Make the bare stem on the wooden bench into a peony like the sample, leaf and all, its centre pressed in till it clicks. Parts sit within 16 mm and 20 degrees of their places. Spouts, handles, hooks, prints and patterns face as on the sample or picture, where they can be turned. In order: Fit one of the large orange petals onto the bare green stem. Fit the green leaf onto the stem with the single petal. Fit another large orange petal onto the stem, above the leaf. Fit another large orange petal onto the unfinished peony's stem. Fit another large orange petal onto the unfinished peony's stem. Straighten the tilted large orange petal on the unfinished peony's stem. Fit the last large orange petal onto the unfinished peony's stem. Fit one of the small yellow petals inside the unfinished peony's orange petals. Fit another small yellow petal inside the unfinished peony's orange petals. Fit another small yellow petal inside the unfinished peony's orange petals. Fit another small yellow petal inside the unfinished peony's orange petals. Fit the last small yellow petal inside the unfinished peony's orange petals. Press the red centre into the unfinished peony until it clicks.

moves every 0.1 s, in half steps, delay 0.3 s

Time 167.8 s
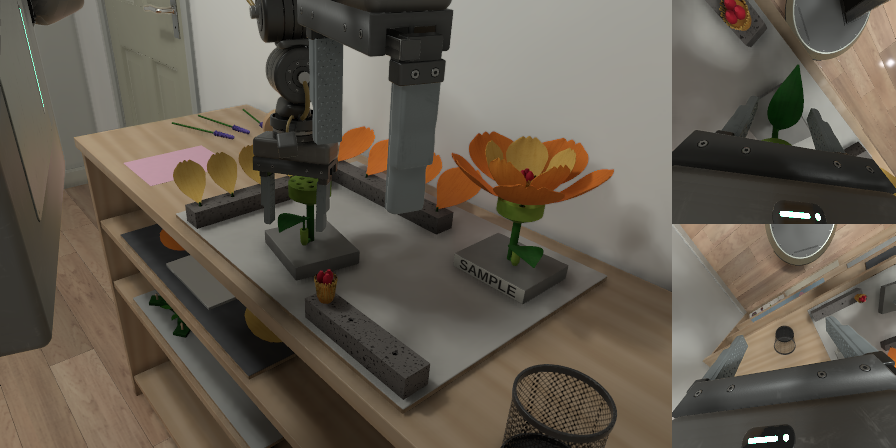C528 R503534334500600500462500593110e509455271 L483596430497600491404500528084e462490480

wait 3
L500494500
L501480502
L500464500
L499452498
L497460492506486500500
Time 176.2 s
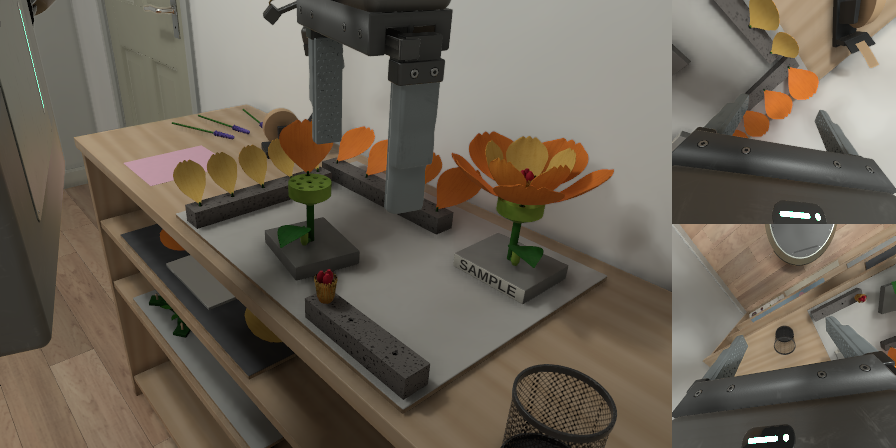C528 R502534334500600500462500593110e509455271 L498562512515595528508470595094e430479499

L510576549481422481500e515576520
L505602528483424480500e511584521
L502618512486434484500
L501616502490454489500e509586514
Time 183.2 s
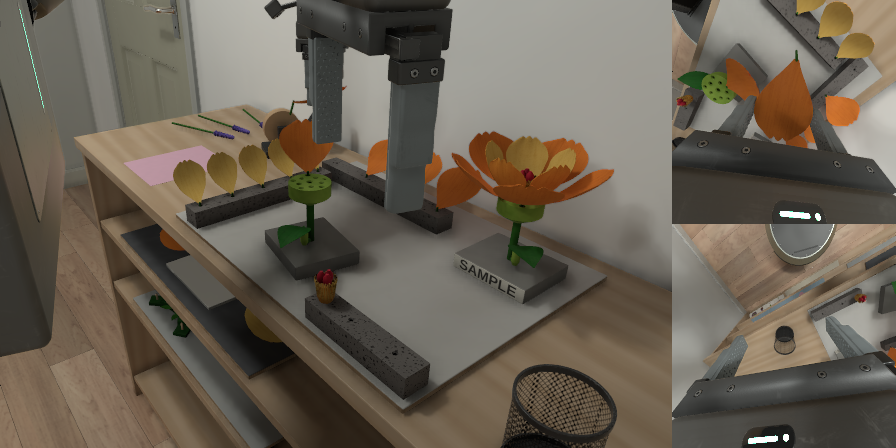C528 R502534335500600500462500593110e509455271 L493562480500600493550506587074e434481497

L474458399477586495500
L474458399475586494500
L474460397474584492500
L473468395473582490500
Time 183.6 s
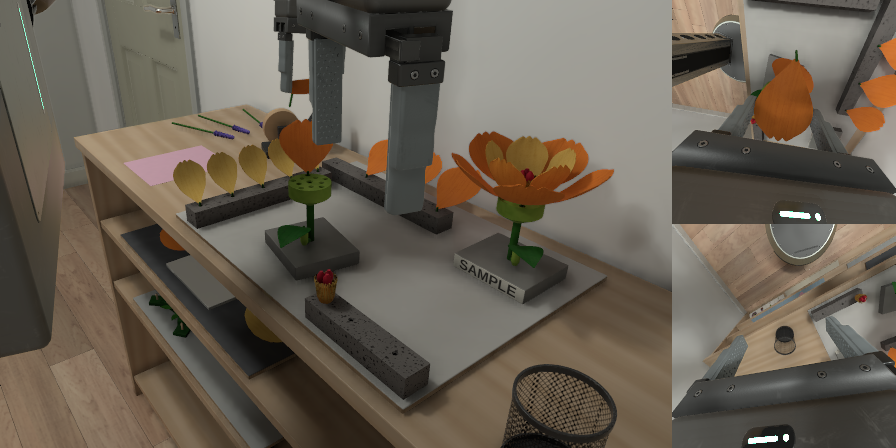C528 R502534334500600500462500593110e509455271 L487553457493598481592514537074e434471492

L474490399475574487500
L478520408477564487500
L485560437482550489500
L491588467485536492500
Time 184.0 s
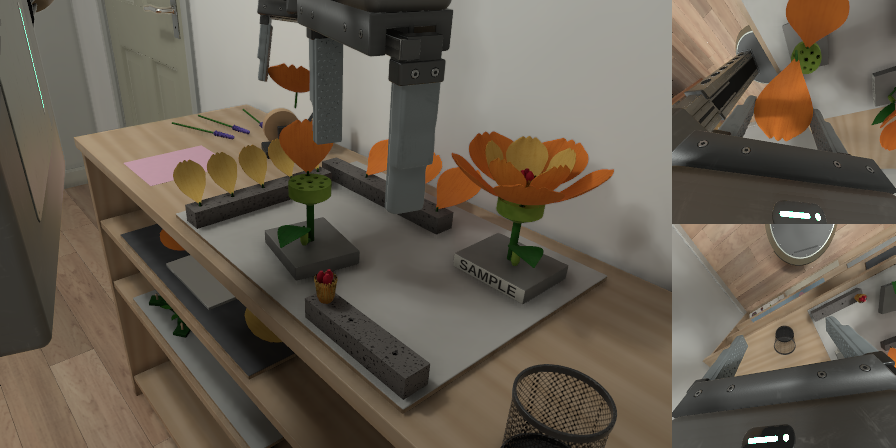C528 R502534334500600500462500593110e509455271 L483547440487595472599510488074e435469490

L498590488491520497500
L499576496
L499552498
L499534496
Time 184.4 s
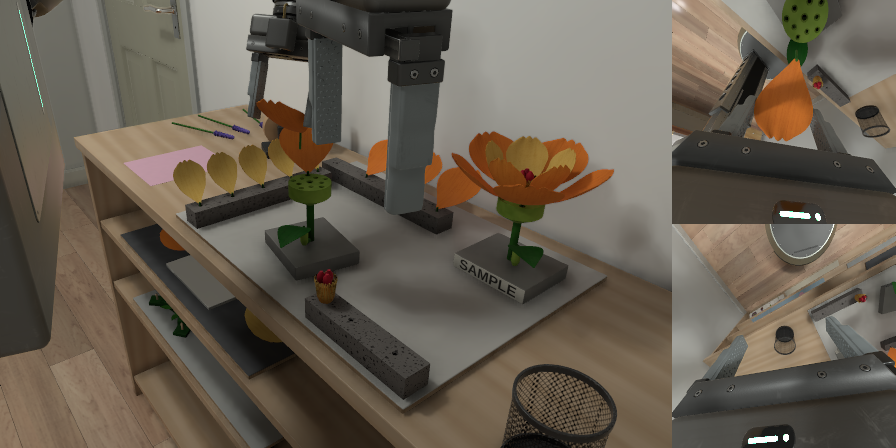C528 R503534334500600500462500593110e509455271 L480561429483593466590500456074e443479491

L499516498
hold
hold
hold
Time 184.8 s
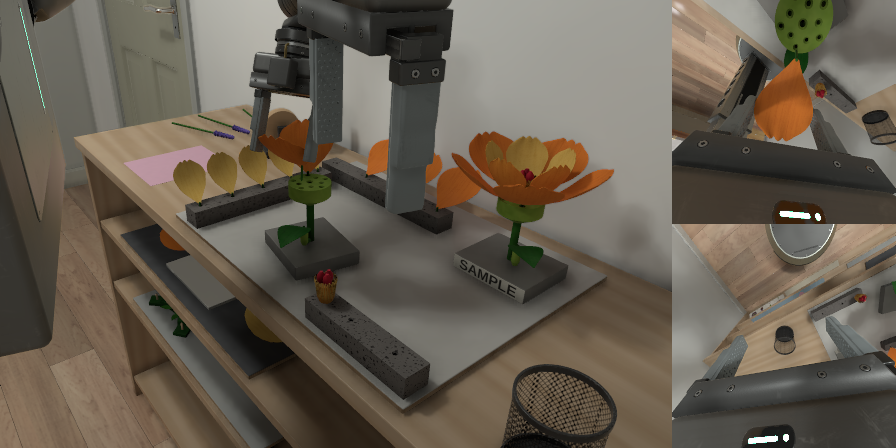C528 R502534334500600500462500593110e509455271 L480569428483592466590500456074e446484492

L500506500
L500510500500498500500
L500514500
L501514502
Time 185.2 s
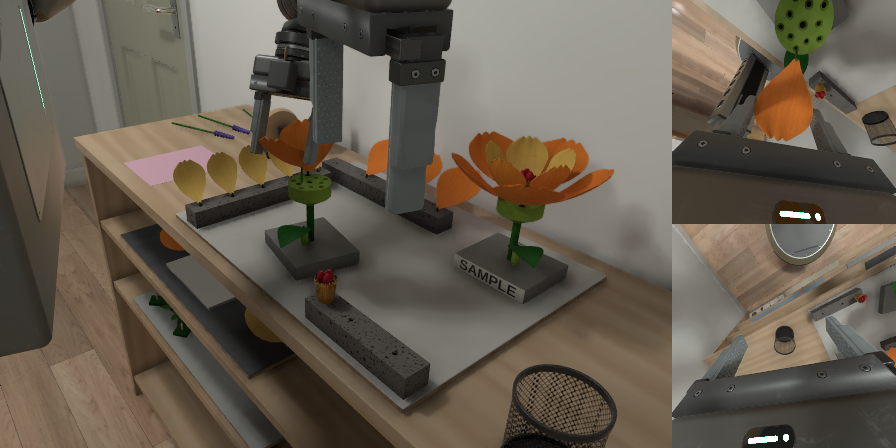C528 R503534334500600500462500593110e509455271 L480569429483592466590500456074e445484492

L498514501
L498510501
L500506500
L501504502
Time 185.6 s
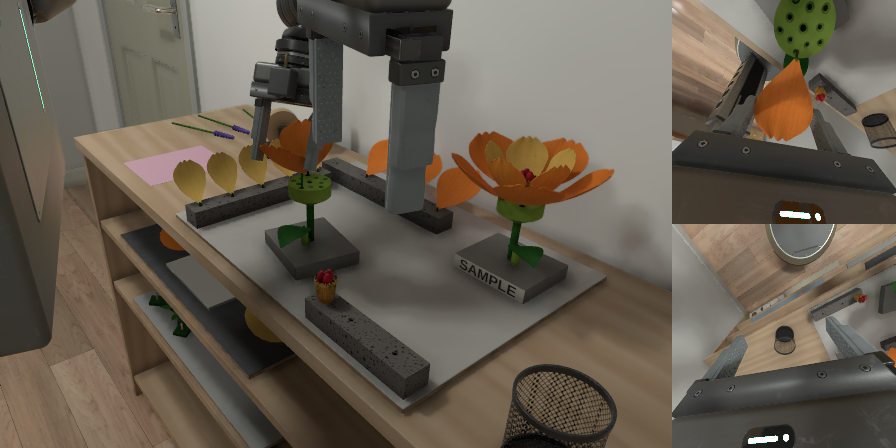C528 R503534334500600500462500593110e509455271 L480572429483592466590500456074e446486492

hold
hold
hold
L500500500500500500520
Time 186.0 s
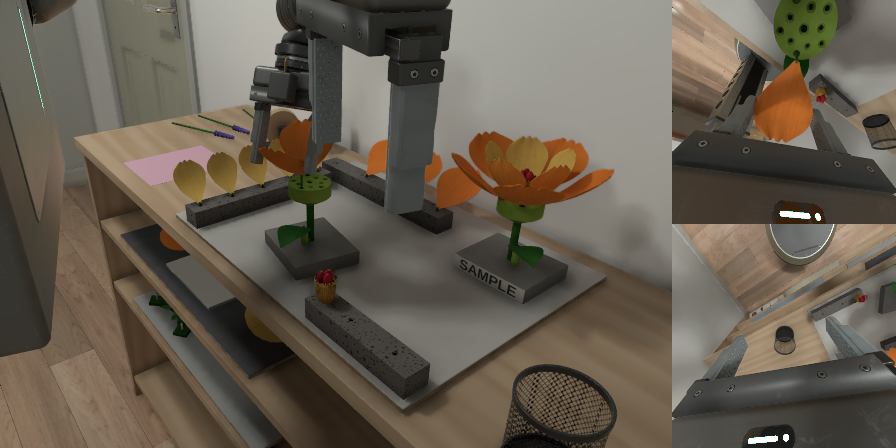C528 R503534334500600500462500593110e509455271 L480573429483592466590500456074e446487493

hold
hold
hold
hold
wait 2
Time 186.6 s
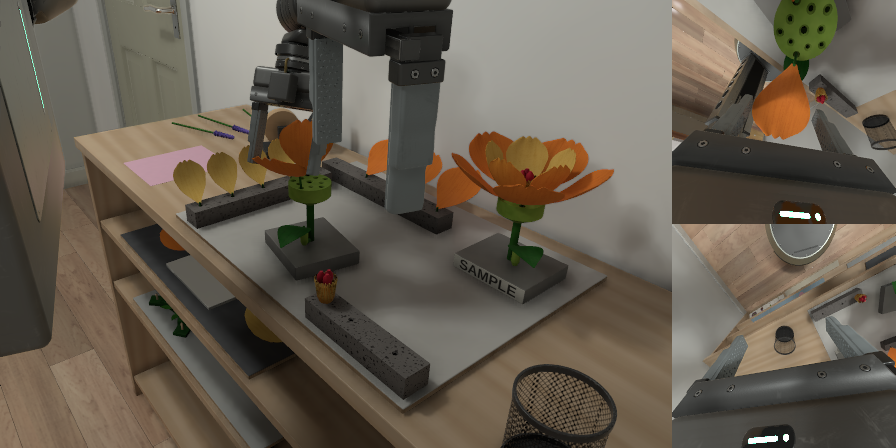C528 R502534334500600500462500593110e509455271 L480573429483592466590500456091e446487493

hold
L505496509507500496500e499480492
L511492520518502492500e504466482
L517488532536502482500
L522488539549502477500
L522486539545502478500
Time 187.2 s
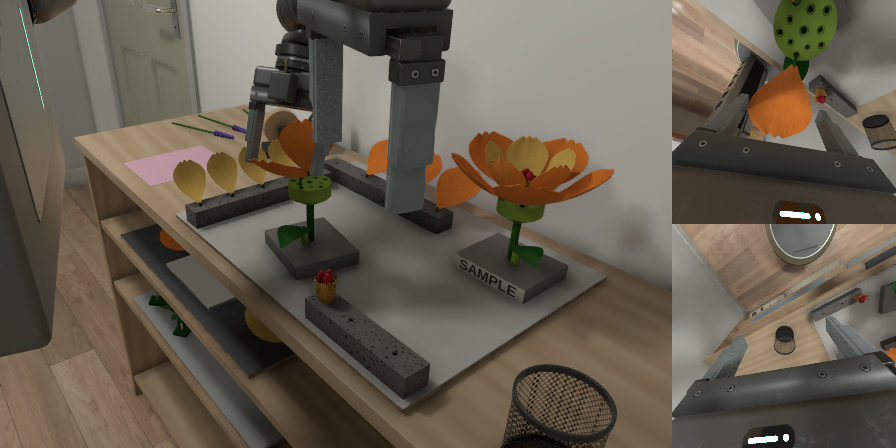C528 R503534335500600500462500593110e509455271 L480573430485594468590500456094e447484491

L517488530531502485500
L508494518515502493500
hold
L499502504502500499500
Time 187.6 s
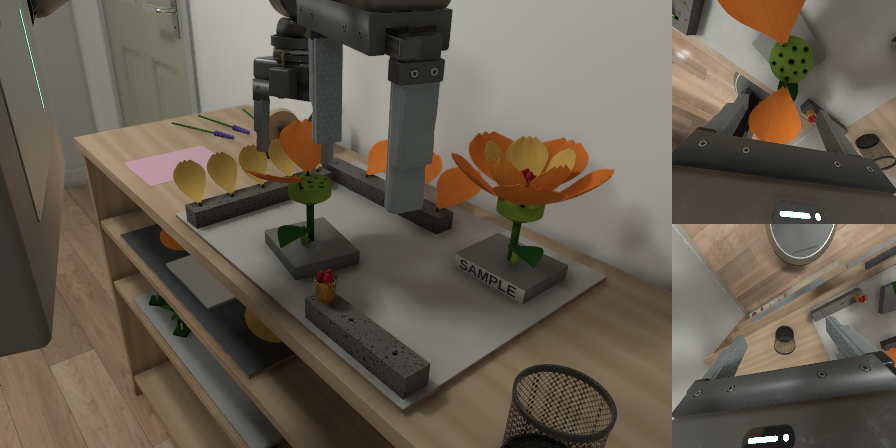C528 R502534334500600500462500593110e509456271 L484570437498600496589500455094e450475483

L500500500
hold
L501500497500500500460
L501506502500500500460
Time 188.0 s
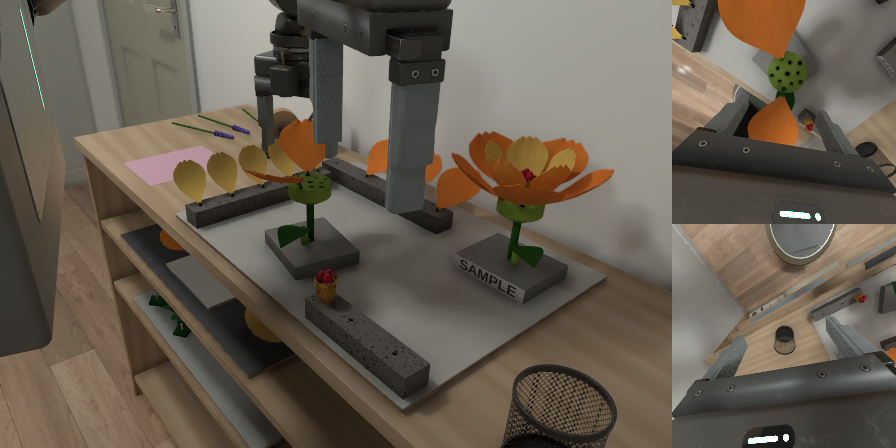C528 R502534335500600500462500593110e509456271 L485570439500600500589500455094e450474482

L500512506500500500460
L501516508500500500460
L503518508500500500460
L503522508500500500460
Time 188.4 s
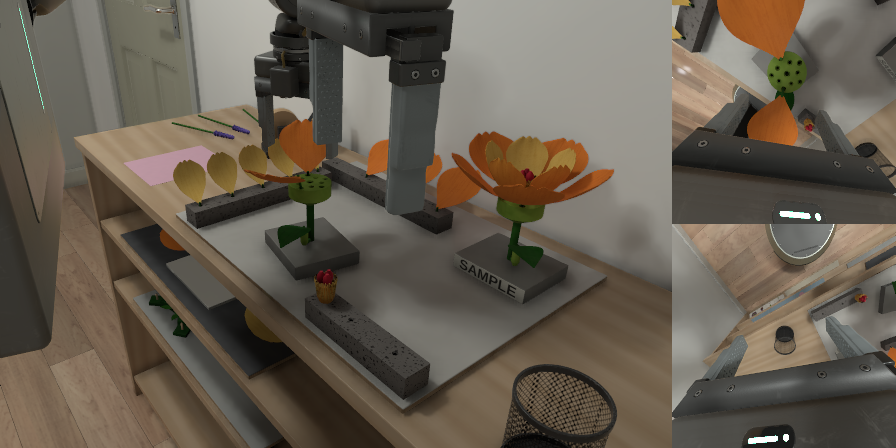C528 R503534334500600500462500593110e509456271 L485570439500600500589500455091e450474482

L502524506500500500460
L501524504500500500466
L501522502
L501520502
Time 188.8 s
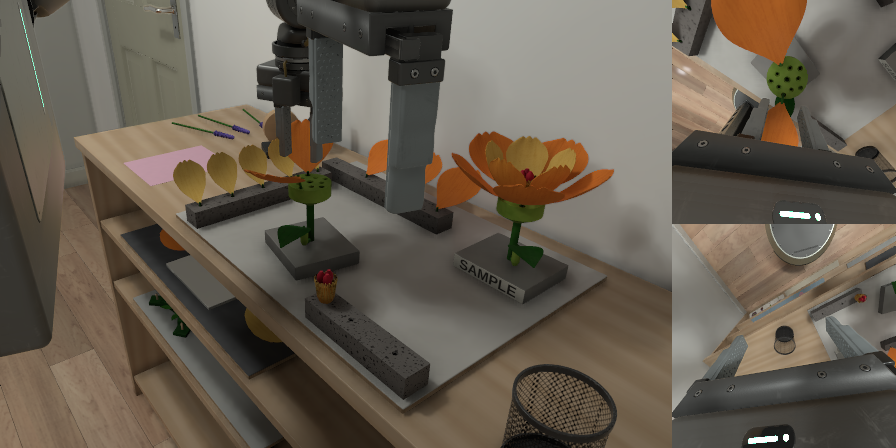C528 R502534334500600500462500593110e509456271 L486574440500600500589500455034e451477483

L500516500
L500512500
L500510500
L501506504e500498500
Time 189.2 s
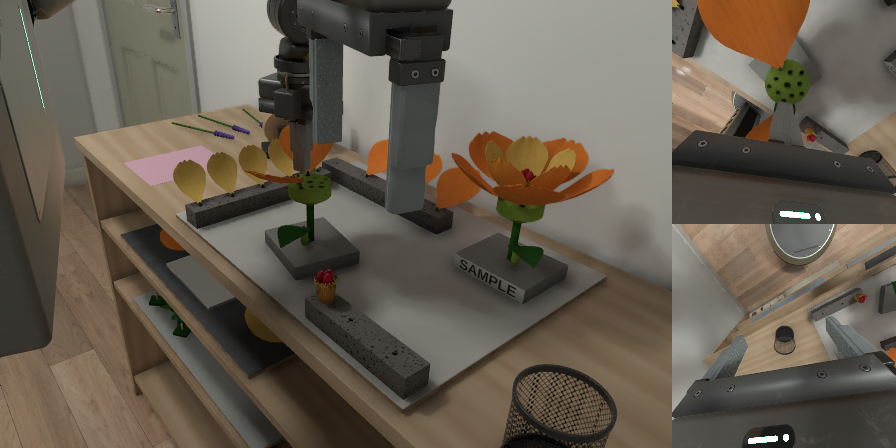C528 R503534334500600500462500593110e509456271 L486579441500600500589500455000e453481484

L504504507
L504506507
L504510505
L501516504
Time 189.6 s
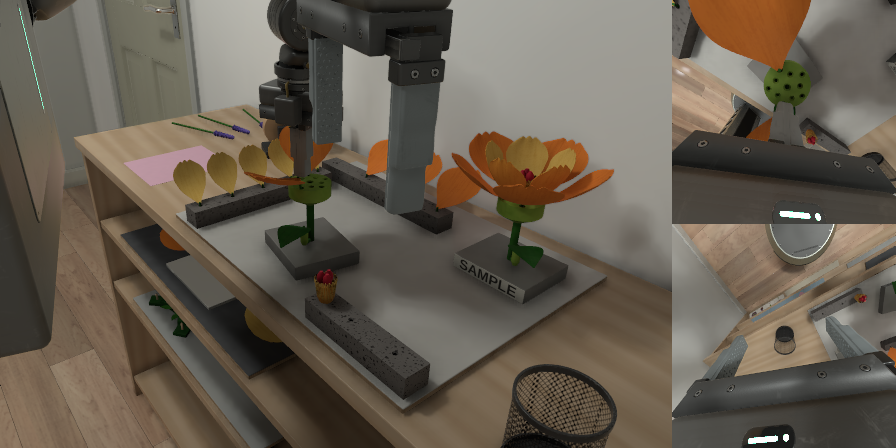C528 R502534334500600500462500593110e509455271 L486580441500600500589500455000e453481484

L501518502
L498518501
L500514500
L500512500
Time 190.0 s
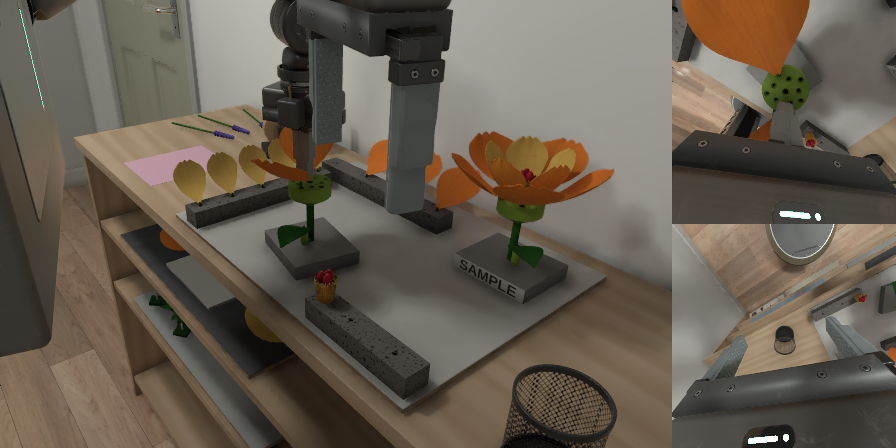C528 R502534334500600500462500593110e509455271 L487582442500600500589500455000e454483484

L500510500
L498512501
L498500501
L498478501
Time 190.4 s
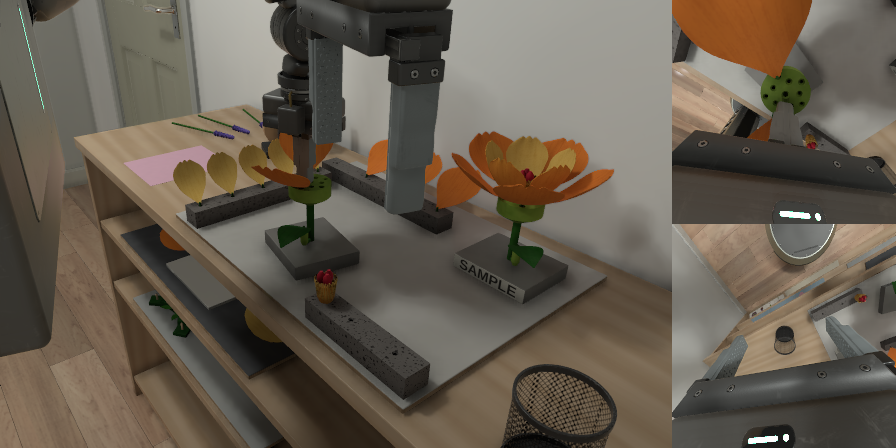C528 R502534334500600500462500593110e509455271 L487584442500600500589500455000e455484484

L500456500
L500444500
L497454499
hold
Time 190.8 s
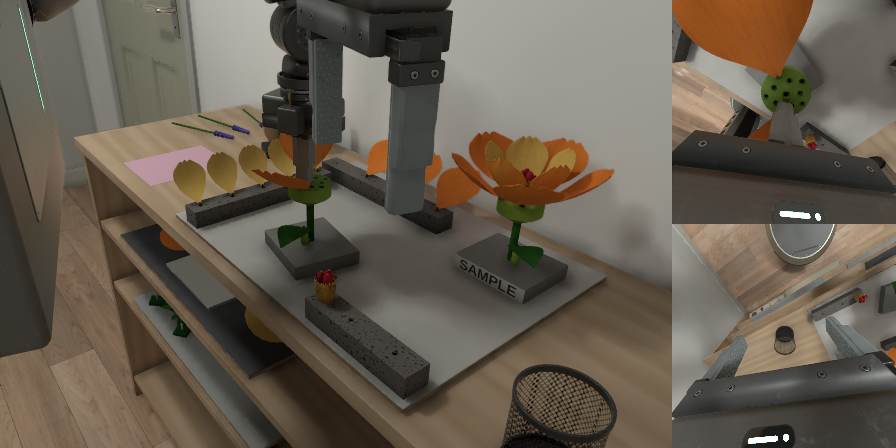C528 R503534335500600500462500593110e509456271 L487582442500600500589500455000e453482484

L500494500
L503500501
hold
L500496500500500500540
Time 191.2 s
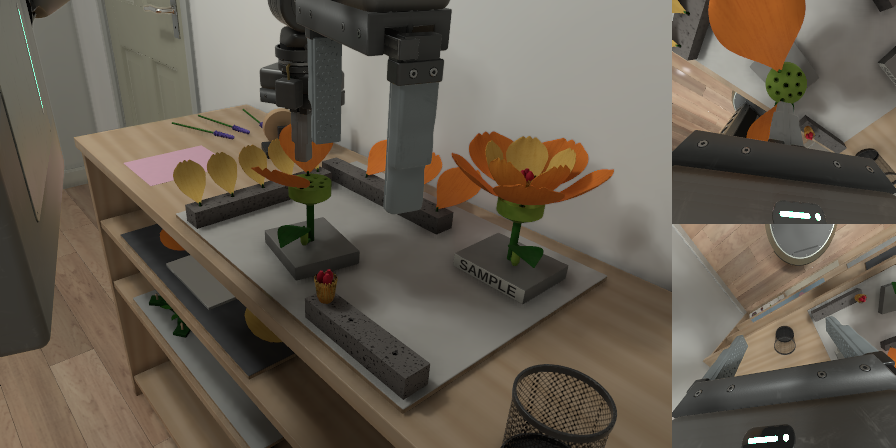C528 R502534334500600500462500593110e509455271 L486574442500600500589500455000e451478484

L497484499500500500540
L501468502500498500540e484474497
L508448516500492500540e472464499
L515438537500482500540e464464506
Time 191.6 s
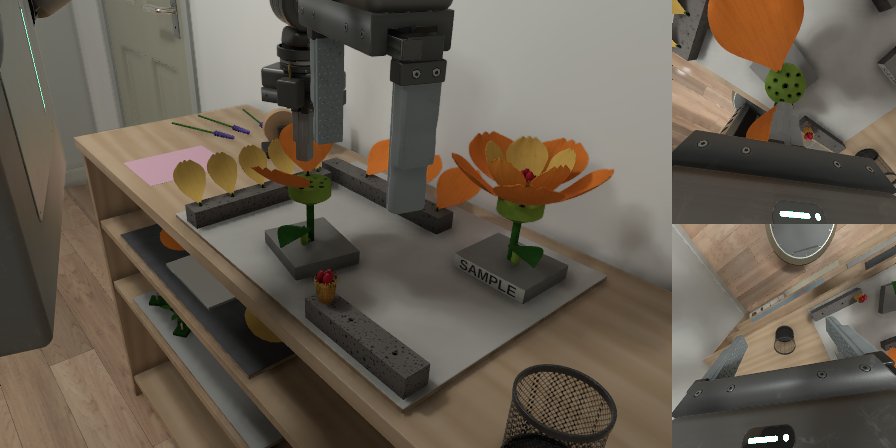C528 R503534334500600500462500593110e509455271 L487574442500600500589500455008e451477484

L525450563501458497540e465480514
L534474583504434494536
L539496590504418494500
L535506585504414494500
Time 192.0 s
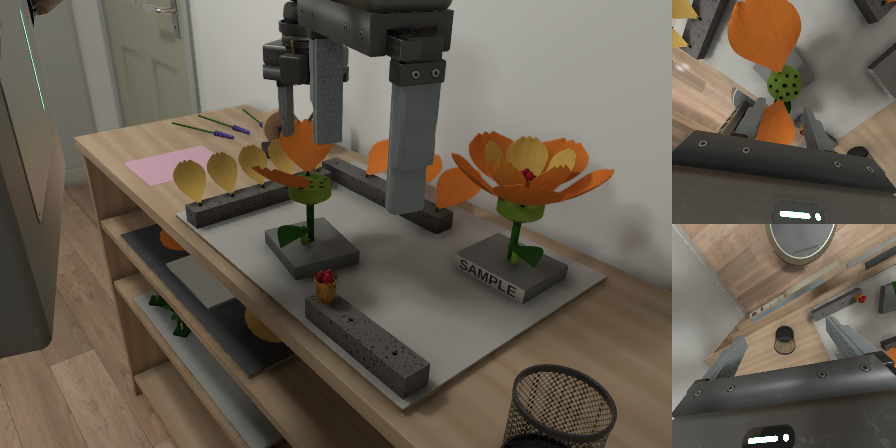C528 R503534334500600500462500593110e509455271 L489564447500600500593500462065e444471485

L533512580504414492500
L532512578503412491500e498520513
L532512578503412491500
L532510578503412489500
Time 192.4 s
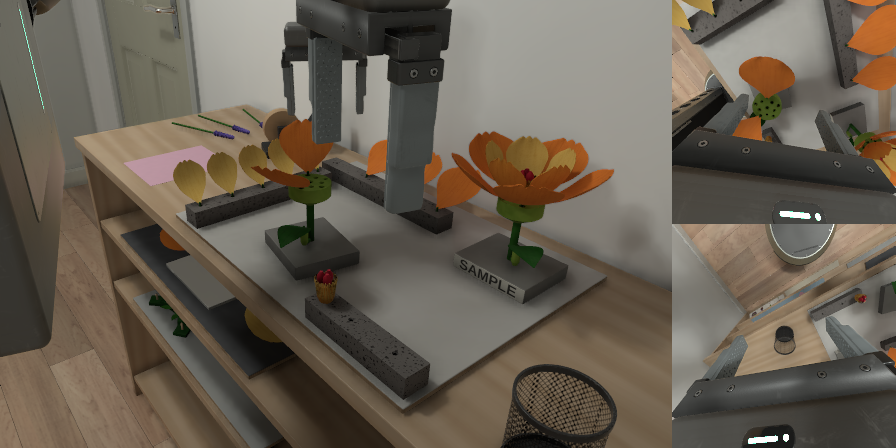C528 R503534335500600500462500593110e509456271 L496563464503600504599497517094e442475489

L532512578503414489500
L532512578500412487500
L532514578500412487500e509524508
L532516578499412485500e510524505
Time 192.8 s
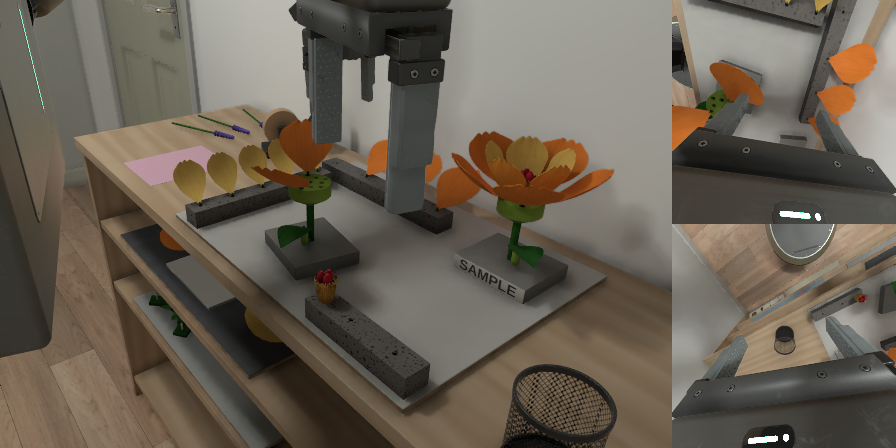C528 R502534334500600500462500593110e509456271 L502565479506600508571490570094e442480492

L531522574501414485500
L531528572499414484500
L529538568498414482500
L527550563498414482500
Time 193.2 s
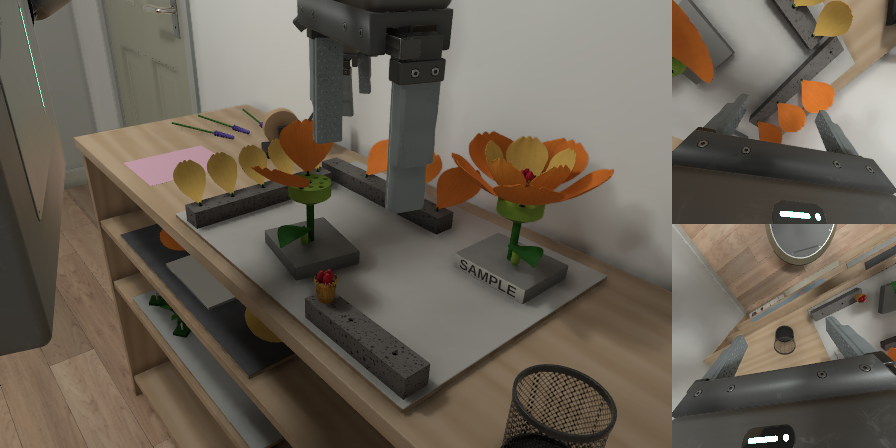C528 R502534334500600500462500593110e509456271 L509568494509599512518487597094e445485493

L520564546496414482500
L515576531496416480500e510556509
L508590516496426482500
L502596506497440484500
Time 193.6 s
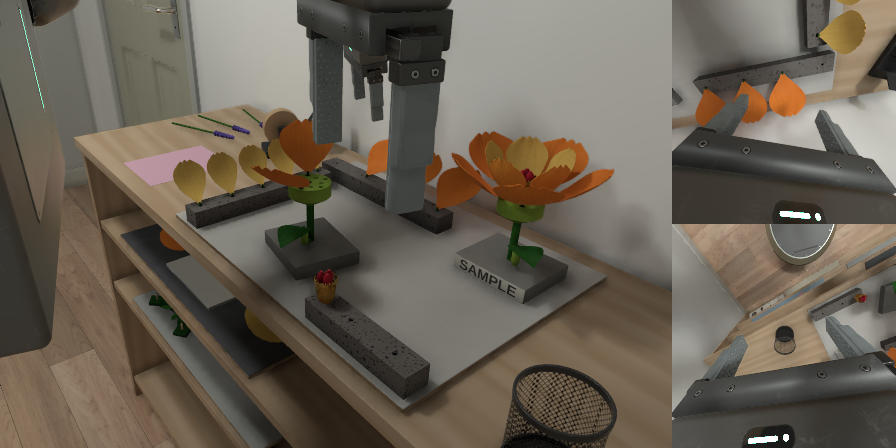C528 R502534334500600500462500593110e509456271 L514576508511598516459490590094e448496494

L500580500499464490500
L500554500500484494500
L502524499
L497508499
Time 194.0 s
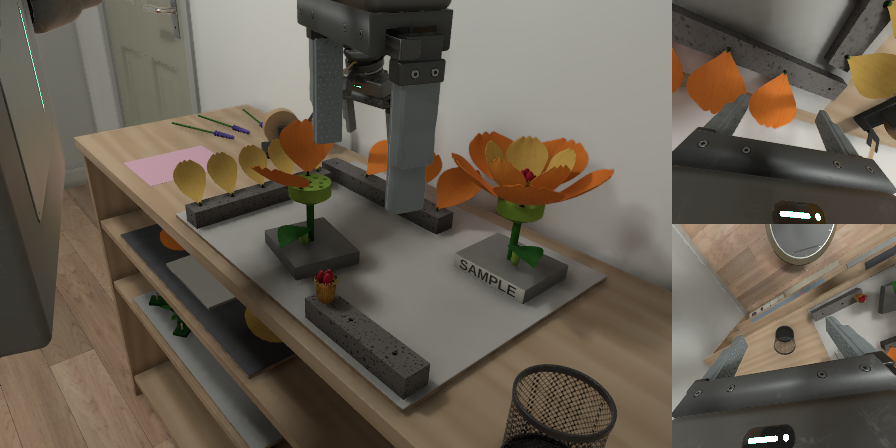C528 R503534334500600500462500593110e509456271 L516592510513597519424498564094e449505496

hold
hold
hold
L500508500
